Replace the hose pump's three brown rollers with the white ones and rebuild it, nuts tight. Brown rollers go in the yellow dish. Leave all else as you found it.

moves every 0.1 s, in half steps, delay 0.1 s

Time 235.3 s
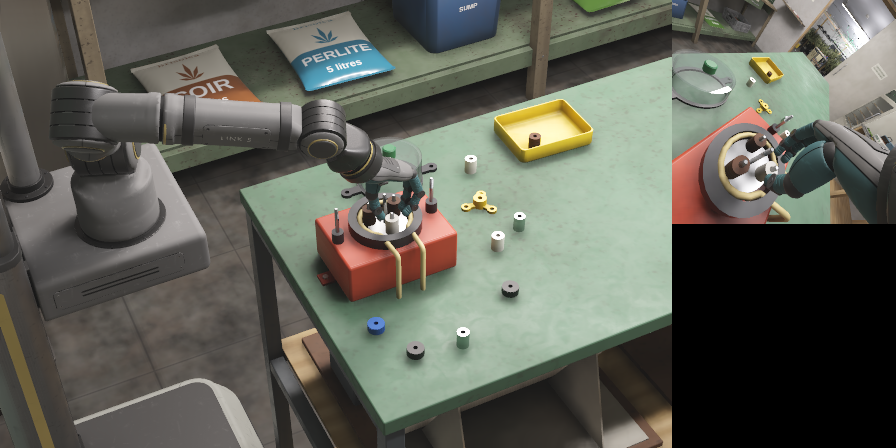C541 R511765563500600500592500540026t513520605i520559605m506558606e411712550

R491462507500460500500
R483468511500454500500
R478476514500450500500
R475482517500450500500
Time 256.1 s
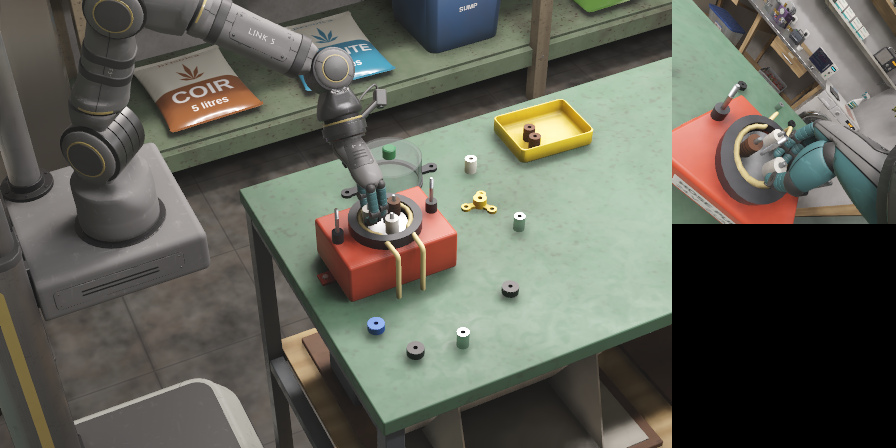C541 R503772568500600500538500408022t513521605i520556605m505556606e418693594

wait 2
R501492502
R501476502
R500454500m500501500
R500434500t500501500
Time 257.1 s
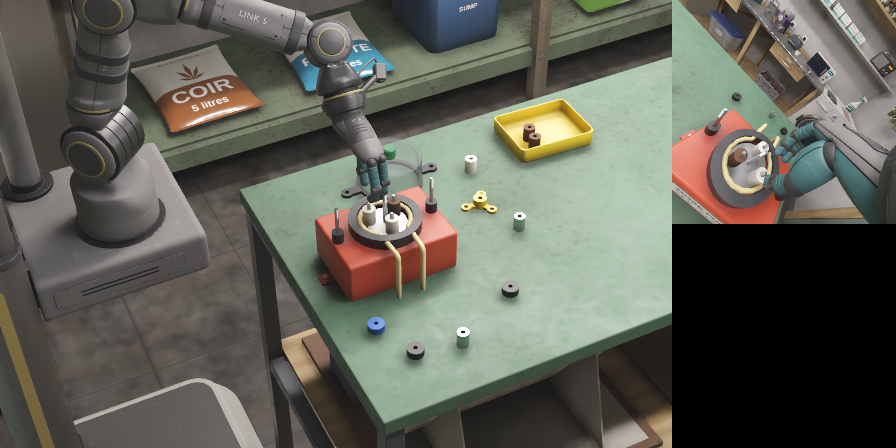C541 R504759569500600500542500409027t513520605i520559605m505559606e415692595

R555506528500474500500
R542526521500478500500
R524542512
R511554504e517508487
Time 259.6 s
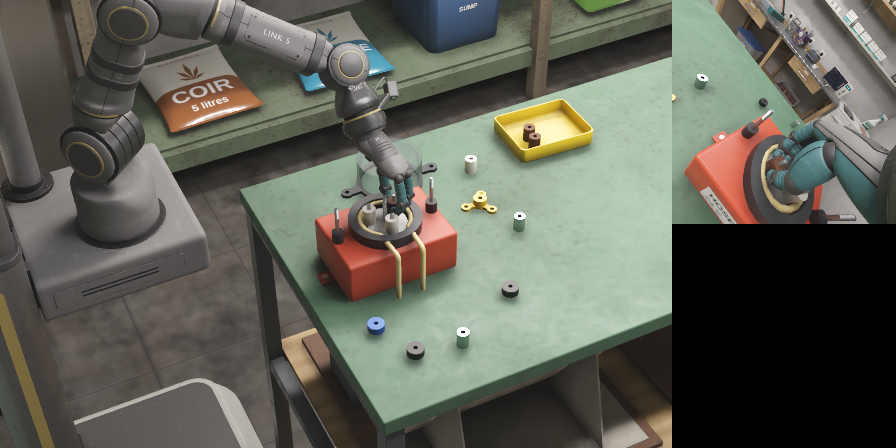C541 R512772573500600500553500415014t513526604i520552605m505552605e423695592

R500434500
R500418500
R501420502500496500500
R502432503500492500500
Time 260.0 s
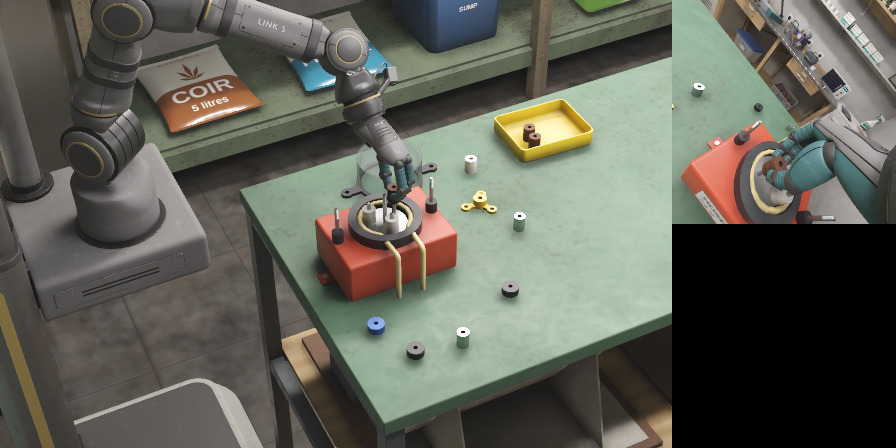C541 R512760573500600500554500416014t513526604i520552605m505552606e419694593

R510450513499482498500
R520466525499472498500
R537484547498462497500
R556498568495456496500
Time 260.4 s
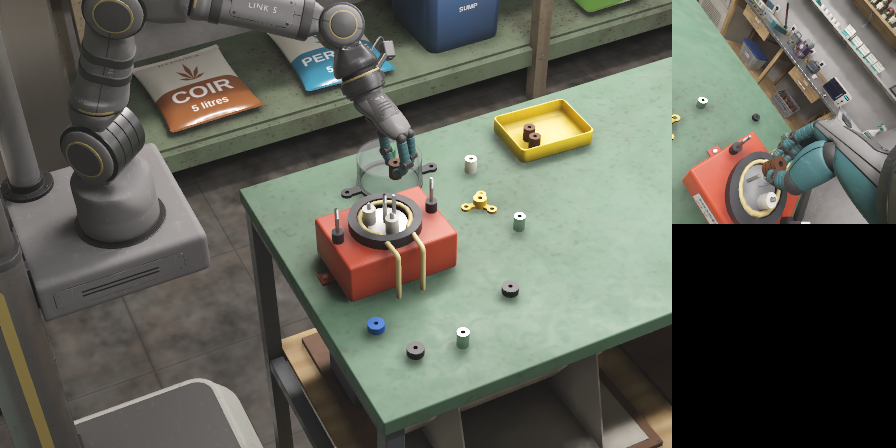C541 R514754575501600499562499422014t513526604i520552605m505552606e418693594

R570512590495456494500
R580522603494456492500
R583530607494460492500
R583536610494462492500
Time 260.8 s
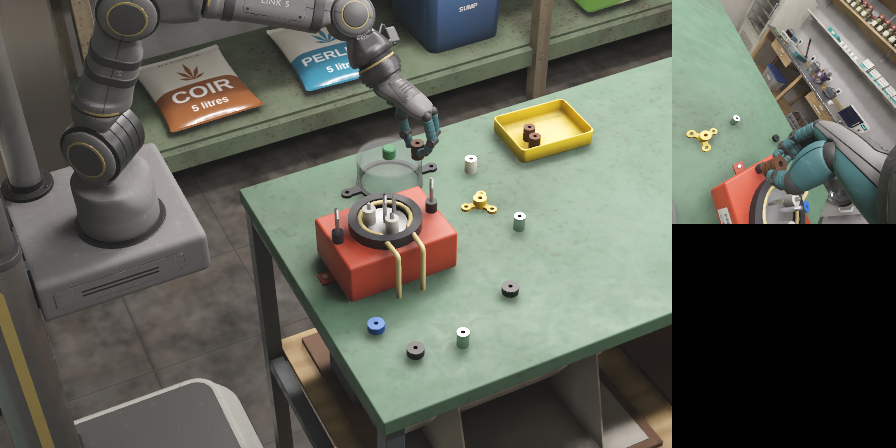C541 R526756591505600496581494441014t513526604i520552605m505552606e425696594

R583538610495466491500
R583540610497466490500e576542510
R583542607497468490500t499506498
R582544606497468490500
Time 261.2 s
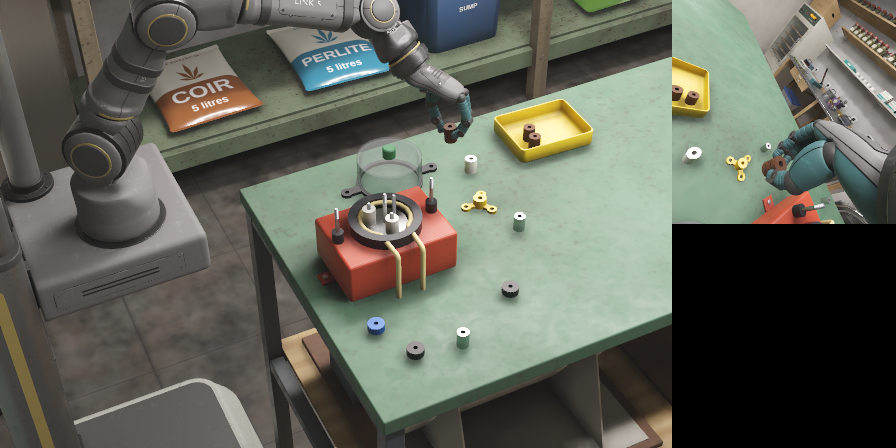C541 R538762607509599495589490456014t513526604i520552605m505552606e438702595

R581544607497466490500
R581544607497466490500
R582546606499464488500
R582546606499464488500
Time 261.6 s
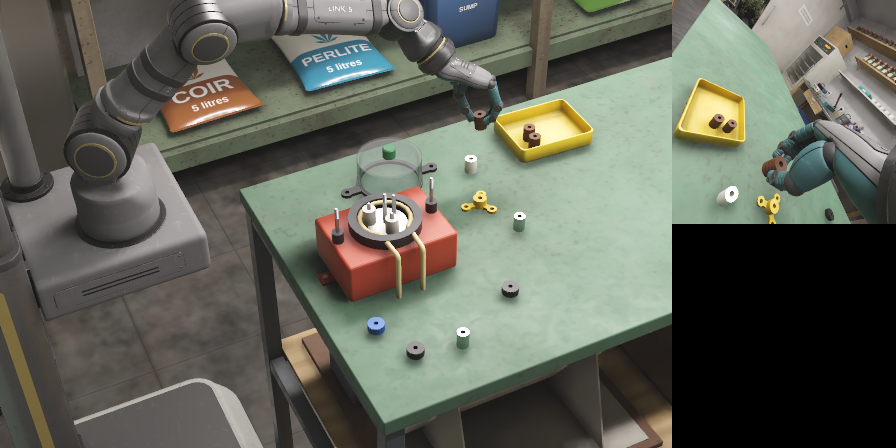C541 R553770626516599496596484475014t512526604i520552605m505552606e449713600

R580546603499460488500
R576544598499456488500
R564538582500456490500
R551530562501458492500
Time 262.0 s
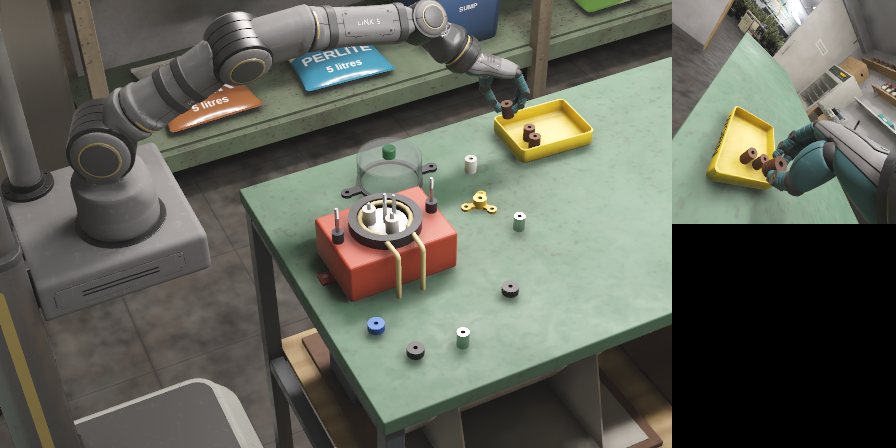C541 R564776641521598499598479495014t512526604i520552605m505552606e459728607

R534518537501464494500
R521510517502474496500
R511504504500484497500
hold
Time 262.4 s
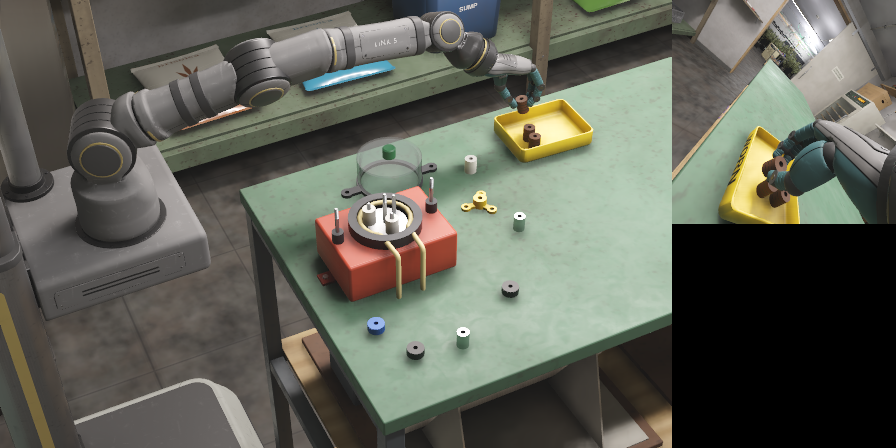C541 R570779647523597503596476513014t512526604i520552605m505552606e462737608

hold
R500498500t501506499m500496498
hold
hold
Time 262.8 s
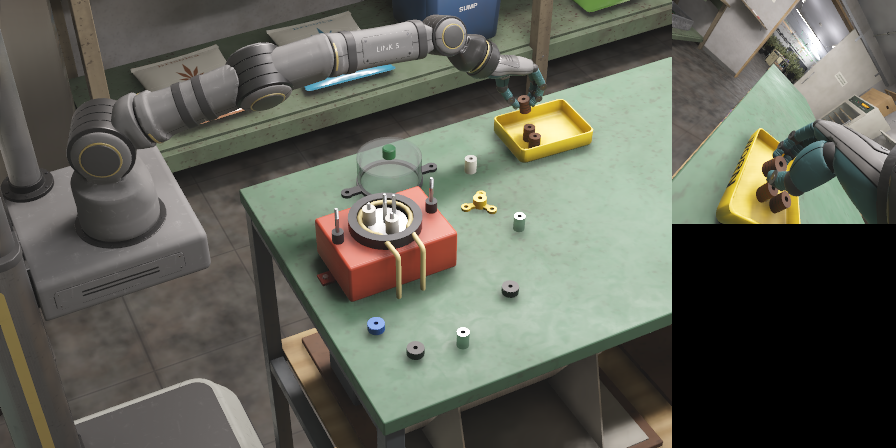C541 R570779648524597504596476515014t513525604i520552605m506551605e462737608

hold
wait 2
R499498498
hold
hold
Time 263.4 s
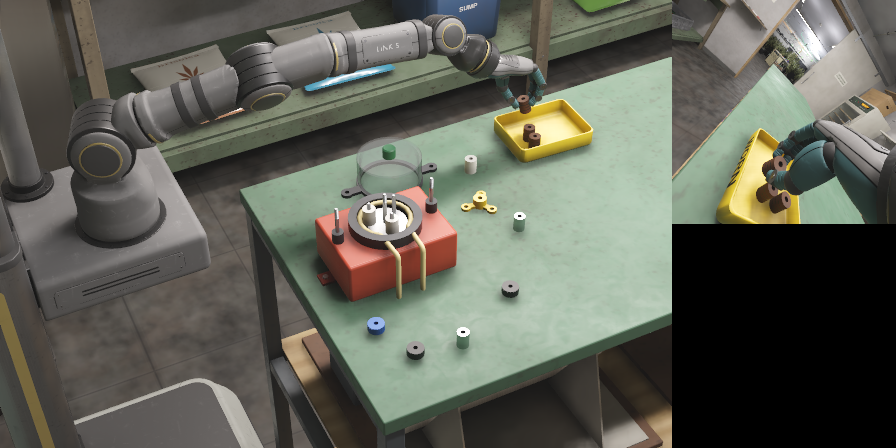C541 R570779647524597504596476515014t513525604i520552605m506551605e462737608

hold
R497512502
R495526506
R495540506
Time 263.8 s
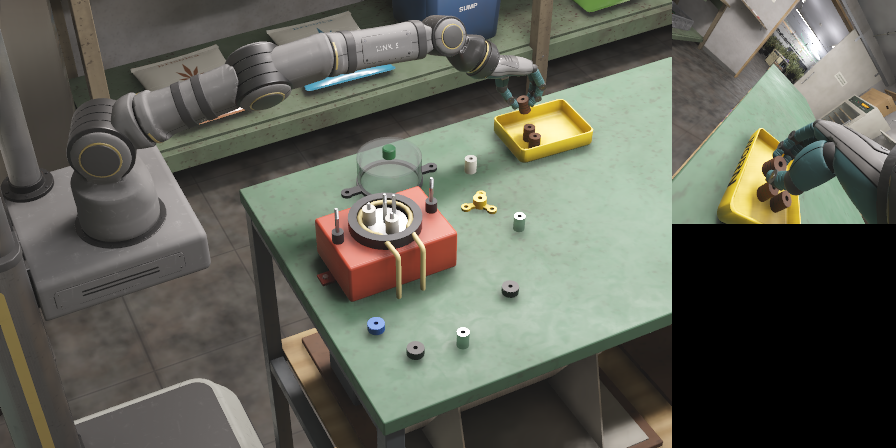C541 R569782648524597504596476515014t513525604i520552605m506551605e462736608

R497548502
R498544501
R500536500
R500522500
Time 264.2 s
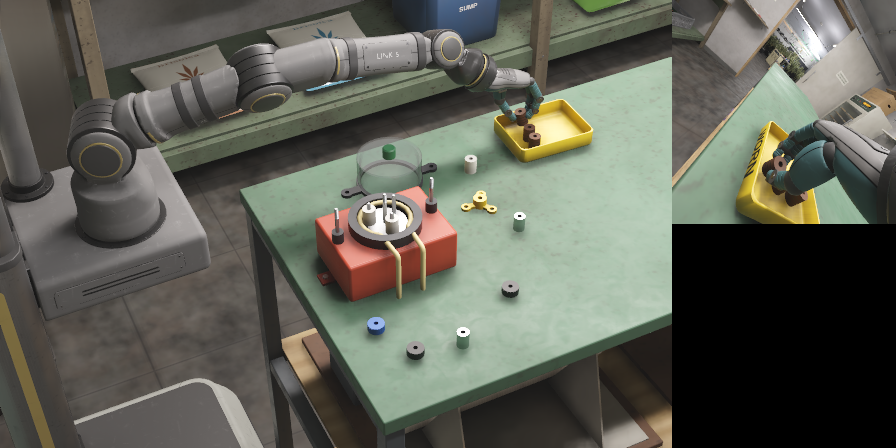C541 R569788648524597504596476515014t513525604i520552605m506551605e462738608

hold
hold
hold
hold
Rt500503499i500499499m500498499
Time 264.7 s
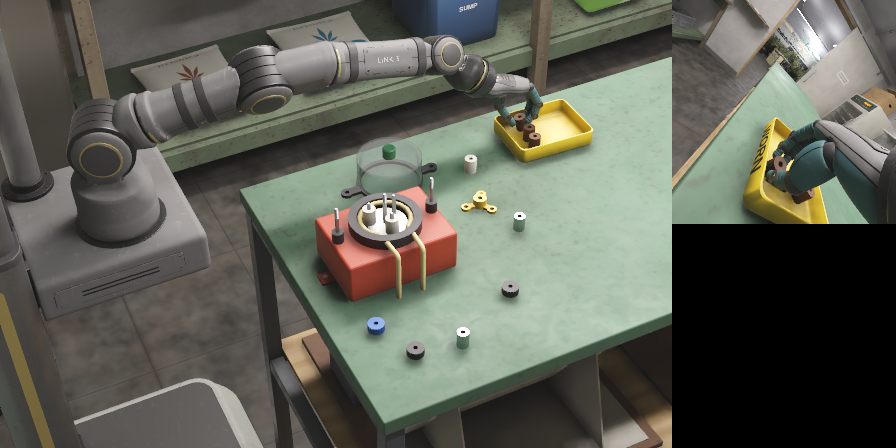C541 R569789648524597504596476515014t513525604i520552605m506551605e463738608

Rt500501500i500499500m500499500
Rt500499500i500501500m500501500
Rt500498500i500502500m500502500
Rt500498500i500503500m500503500
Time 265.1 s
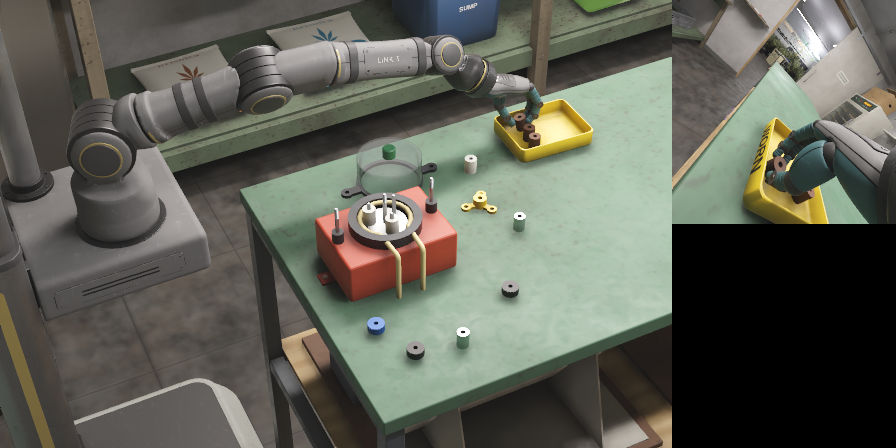C541 R569789648524597504596476515017t513524604i520553605m506553605e463738608

Rt500497500i500503500m500503500
Ri500503500m500505500
Ri500503500
hold
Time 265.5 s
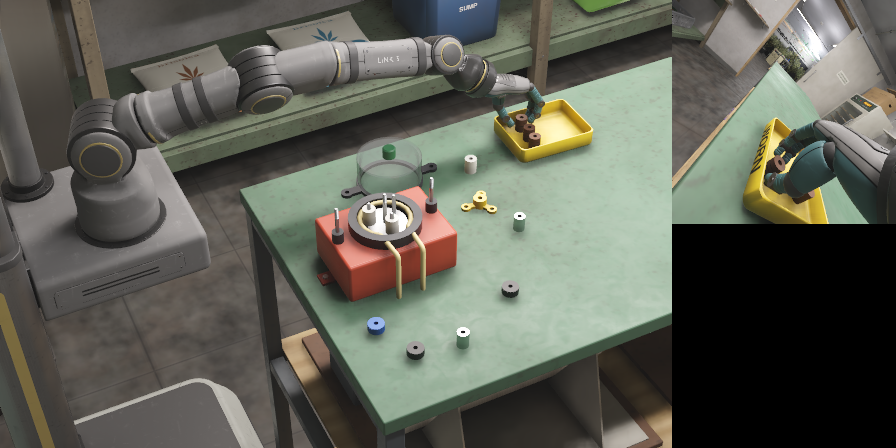C541 R569789648524597504596476515024t513521604i520557605m506557605e463738608

hold
R499490498
R499474498
R499460498500502500500t500499500i500501500m500501500
R499454498500506500500
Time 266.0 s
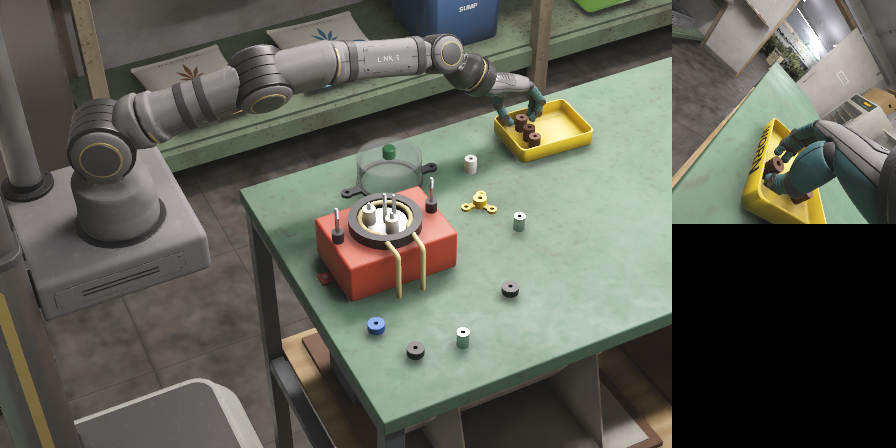C541 R569787648524597504596476515025t513521604i520558605m506559605e462737608

R491458492500514503500
R481464479501524507500t500499500e489468499
R466474463500534510500e484452489
R453484446501540514500
